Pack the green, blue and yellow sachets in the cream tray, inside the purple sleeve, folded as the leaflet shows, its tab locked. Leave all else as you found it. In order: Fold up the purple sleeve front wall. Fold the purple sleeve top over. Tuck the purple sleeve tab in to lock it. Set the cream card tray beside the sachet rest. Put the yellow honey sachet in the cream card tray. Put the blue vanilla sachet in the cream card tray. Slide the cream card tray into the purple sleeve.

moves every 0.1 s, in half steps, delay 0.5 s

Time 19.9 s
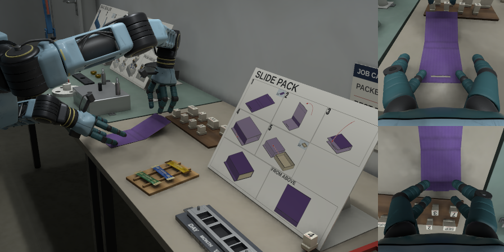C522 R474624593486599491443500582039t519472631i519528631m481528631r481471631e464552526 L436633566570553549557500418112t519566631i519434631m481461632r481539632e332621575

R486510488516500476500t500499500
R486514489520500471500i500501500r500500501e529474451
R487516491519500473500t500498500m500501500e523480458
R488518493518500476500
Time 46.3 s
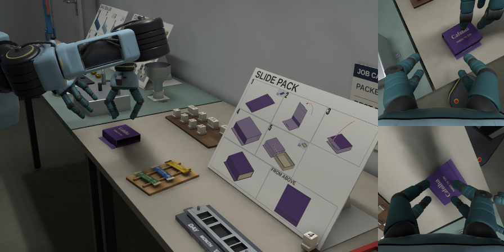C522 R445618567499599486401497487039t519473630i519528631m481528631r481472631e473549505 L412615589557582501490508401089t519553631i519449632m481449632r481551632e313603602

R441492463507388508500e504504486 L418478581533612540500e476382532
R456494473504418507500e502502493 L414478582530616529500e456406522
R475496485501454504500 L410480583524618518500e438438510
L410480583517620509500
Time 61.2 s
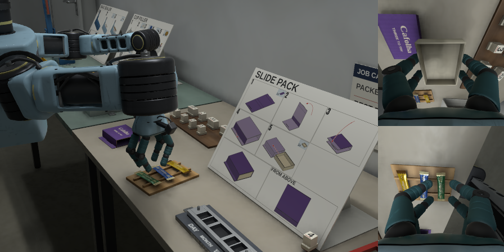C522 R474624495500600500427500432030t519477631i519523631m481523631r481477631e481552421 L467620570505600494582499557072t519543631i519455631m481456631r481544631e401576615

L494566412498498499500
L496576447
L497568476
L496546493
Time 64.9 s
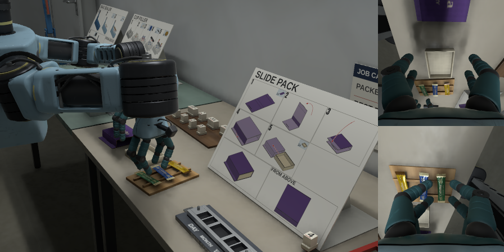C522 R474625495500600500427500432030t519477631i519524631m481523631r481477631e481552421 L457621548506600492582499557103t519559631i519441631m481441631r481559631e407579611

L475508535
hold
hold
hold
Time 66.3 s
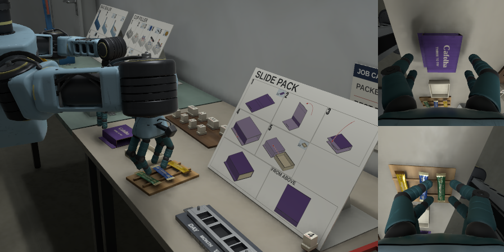C522 R474625495500600500427500432030t519477631i519524631m481523631r481477631e481553421 L443624570505599492582500557103t519559631i519441631m481441631r481559631e381576622

R498544499
R498530499
R498516499
R499508498
hold
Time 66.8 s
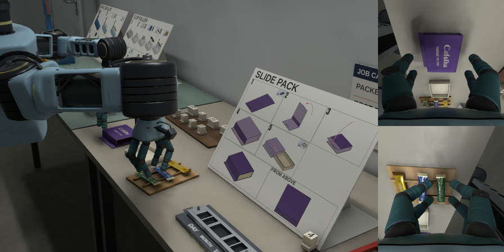C522 R474629495500600500427499432030t519477631i519524631m481523631r481477631e482555422 L443624570505599492582500557103t519559631i519441631m481441631r481559631e381576622

hold
hold
hold
hold
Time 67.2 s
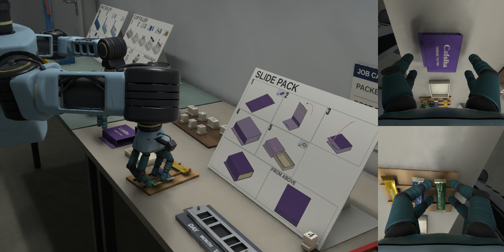C522 R474634495500600500427500432030t519477631i519524631m481523631r481477631e482556422 L443624570505599492582500557103t519559631i519441631m481441631r481559631e381576622

Rt500509500i500490500m500491500r500509500
hold
Rr500508500
Rm500496500
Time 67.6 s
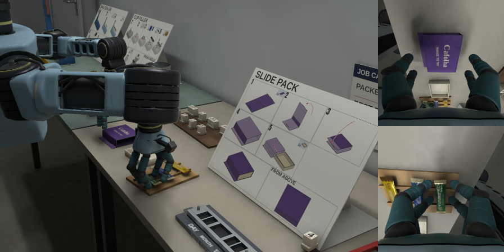C522 R474634495500600500427500432030t519477631i519524631m481523631r481477631e482557422 L443624570505599492582500557103t519559631i519441631m481441631r481559631e381576622

hold
hold
hold
hold
hold
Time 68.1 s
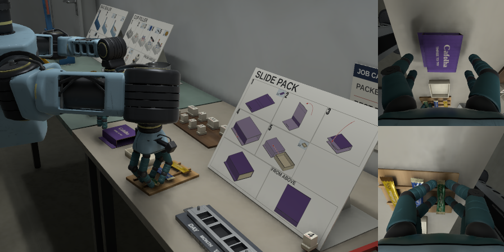C522 R474634495500600500427500432013t519486631i519515631m481515631r481485631e482557422 L443624570505599492582500557103t519559631i519441631m481441631r481559631e381576622

R496464514495502506500
R491434532489504514500e512468547
R480434566483506520500e523464591 L498500501
R471460598478508525500
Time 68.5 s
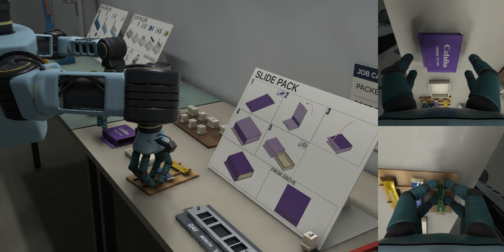C522 R474634495500600500427500432012t519486631i519514631m481514631r481486631e482557422 L443624570505599492582500557103t519559631i519441631m481441631r481559631e381576622

R465486619477510528500
R461498629476512530500
R460508625478512530500
R463514613479512527500
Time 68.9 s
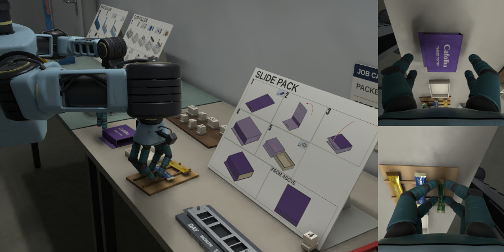C522 R473627499494600495425492434011t519486631i519514631m481514631r481486631e484553428 L443624570505600492582500557103t519559631i519441631m481441631r481559631e381576622

R473514577487508519500
R485508540
hold
hold
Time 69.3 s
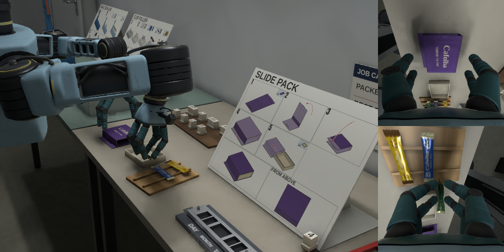C522 R467625519477595481425470441011t519486631i519514631m481514631r481486631e487554455 L443624570505600492582500557103t519559631i519441631m481441631r481559631e381576622

hold
hold
hold
hold
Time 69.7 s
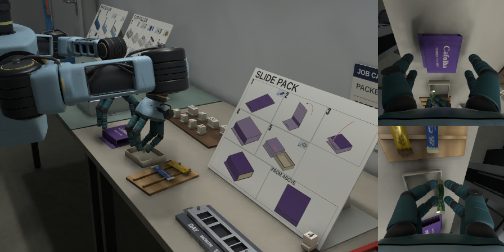C522 R464627529468592476426460446011t519486631i519514631m481514631r481486631e485558468 L443624570506599492582500557103t519559631i519441631m481441631r481559631e381576622

R501500496
hold
R501500496
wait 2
R499500498
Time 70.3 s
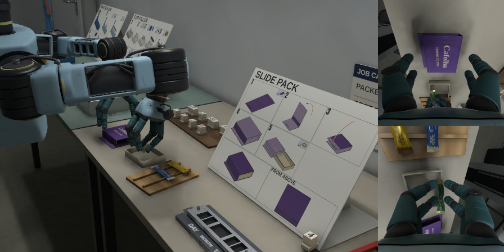C522 R464627529468592477426461446011t519486631i519514631m481514631r481486631e485558467 L443624570506599491582500557103t519559631i519441631m481441631r481559631e381576622

hold
R499508498
R499524498
R499534498
R499532498
R499524496
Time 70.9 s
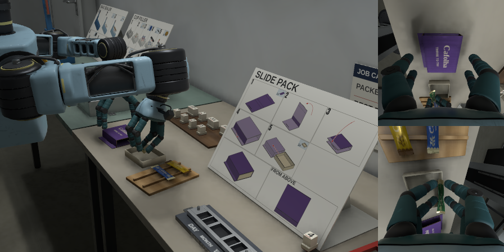C522 R464627529468592477426461446011t519486631i519514631m481514631r481486631e485558467 L443624570506599492582500557103t519559631i519441631m481441631r481559631e381576622

hold
hold
hold
hold
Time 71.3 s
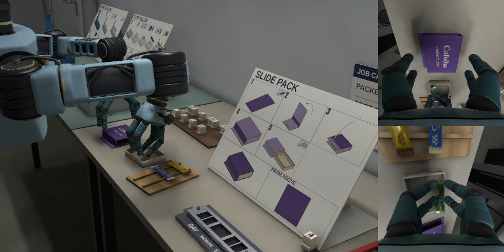C522 R464632529468592477426461446011t519486631i519514631m481514631r481486631e485561468 L443624570506599492582500557103t519559631i519441631m481441631r481559631e381576622

hold
Rt500491500i500509500m500509500r500492500
R501494498i500510500r500491500
R510466491505498494500t500492500m500508500
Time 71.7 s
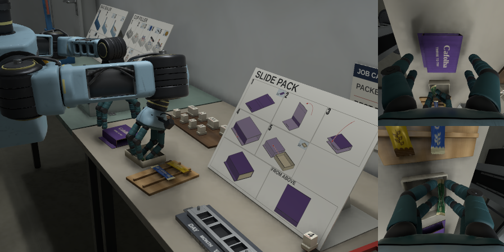C522 R464633529468592477426461446011t519486631i519514631m481514631r481486631e485561468 L443624570506599492582500557103t519559631i519441631m481441631r481559631e381576622

R524438482511498486500
R550440464516496478500
R576462446520496475500
R593486434523494472500
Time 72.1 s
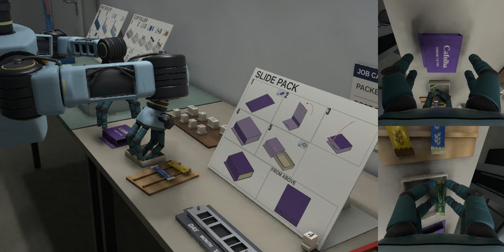C522 R464633529468592477426461446023t519480631i519519631m481519631r481481631e485561468 L443624570506599492582500557103t519559631i519441631m481441631r481559631e381576622

R601496428522494470500
R601498428522494470500e496482397
R596498431520494471500e491488400
R567498451515496479500
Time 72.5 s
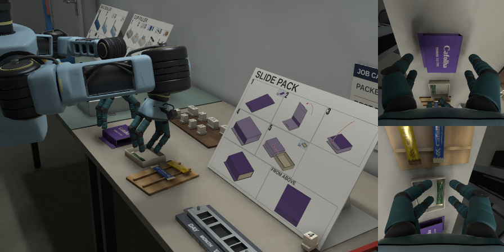C522 R471625524478596484423473442031t519476631i519524631m481523631r481477631e486555458 L443624570506599491582500557103t519559631i519441631m481441631r481559631e381576622

hold
hold
R502500499
hold
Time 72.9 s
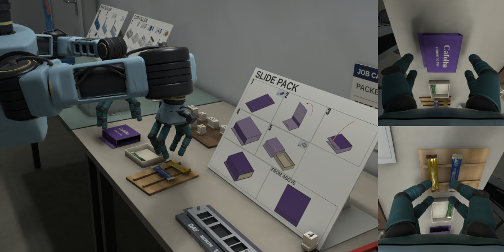C522 R489625513495600497422494437031t519476631i519524631m481523631r481477631e486552440 L443624570506599491582500557103t519559631i519441631m481441631r481559631e381576622

hold
R499524498500498500500
R499546498500494500500
R498554499
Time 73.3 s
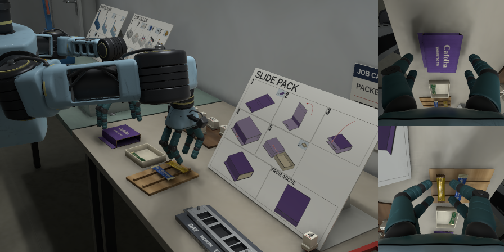C522 R493625510500600500423500436031t519476631i519524631m481523631r481477631e485552436 L443624570505599492582500557103t519559631i519441631m481441631r481559631e381576622

R499544498
R498528499
R499516498
hold
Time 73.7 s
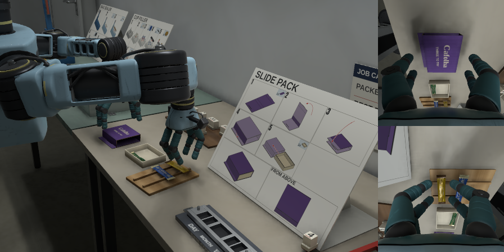C522 R493628510500600500424500435031t519476631i519524631m481523631r481477631e486553436 L443624570506599492582500557103t519559631i519441631m481441631r481559631e381576622

hold
hold
hold
hold
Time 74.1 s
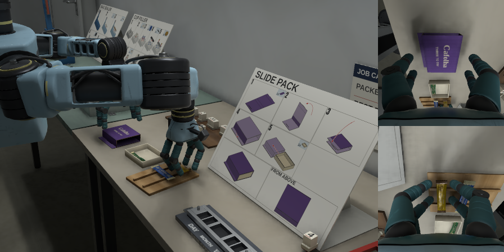C522 R493634510500600500425500434031t519476631i519524631m481523631r481477631e486556437 L443624570505599492582500557103t519559631i519441631m481441631r481559631e381576622

hold
R498498499
hold
hold
Rt500510500i500490500m500491500r500509500
R498500501
Rm500492500r500508500
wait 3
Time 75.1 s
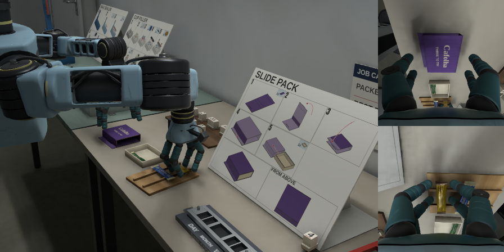C522 R493634510500600500425500434031t519477631i519524631m481523631r481477631e486556437 L443624570505599492582500557103t519559631i519441631m481441631r481559631e381576622

hold
hold
hold
hold
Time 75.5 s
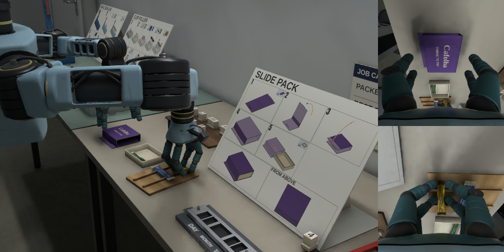C522 R493634510500600500425500434012t519486631i519514631m481515631r481485631e486556437 L443624570505599492582500557103t519559631i519441631m481441631r481559631e381576622

hold
hold
R489464505507502494500
R478434517511504486500
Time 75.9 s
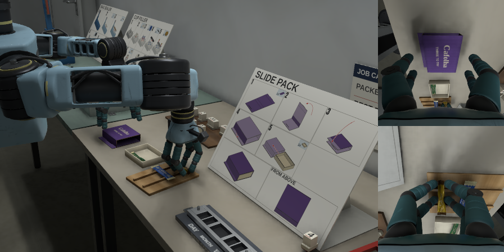C522 R493634510500600500425500434011t519486631i519514631m481514631r481486631e486556437 L443624570505599492582500557103t519559631i519441631m481441631r481559631e381576622

R456434542516506478500
R436460565522506475500e501474537
R420486582523508472500e504480563
R414498591525508472500e504486582
R416506588525508472500e502494591
R423514577524506474500e497504595
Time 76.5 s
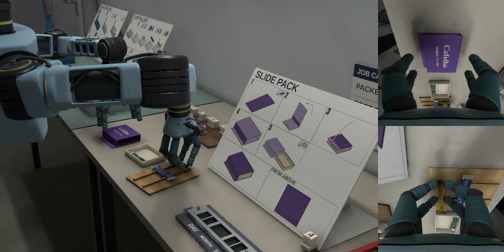C522 R491627513506600505424508436011t519486631i519514631m481514631r481486631e486553436 L443624570505599492582500557103t519559631i519441631m481441631r481559631e381576622

R447512552518504482500
R470508526
hold
hold
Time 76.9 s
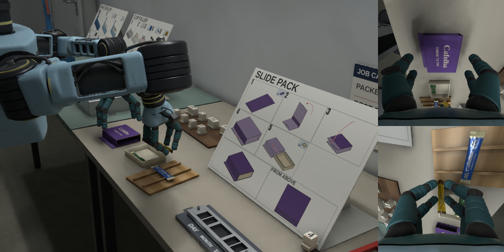C522 R478625528523596516424529442011t519486631i519514631m481514631r481486631e486550449 L443624570505599492582500557103t519559631i519441631m481441631r481559631e381576622

hold
hold
R514488462493502511500t500490500i500510500m500509500r500491500
R527480425484502522500
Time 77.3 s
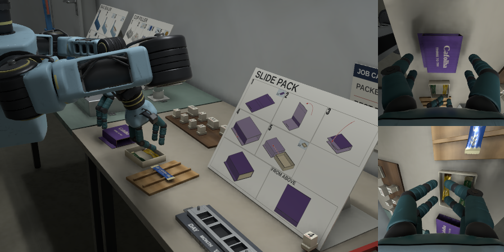C522 R472627535531592523425539446011t519486631i519514631m481514631r481486631e486551457 L443624570505599492582500557103t519559631i519441631m481441631r481559631e381576622

R542480389476504532500m500508500r500492500
R547488371474504537500
R549494364472504540500
R544498370474504537500e481510395
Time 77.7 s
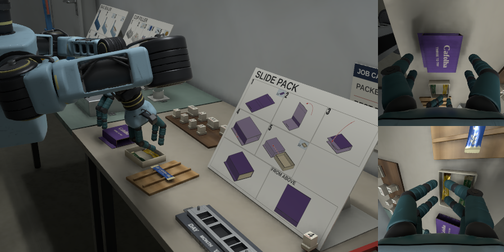C522 R472627534530593522425537446014t519485631i519515631m481515631r481485631e486551456 L443624570506599491582500557103t519559631i519441631m481441631r481559631e381576622

R531500407481504527500e484504434
R515500447488502516500
hold
hold
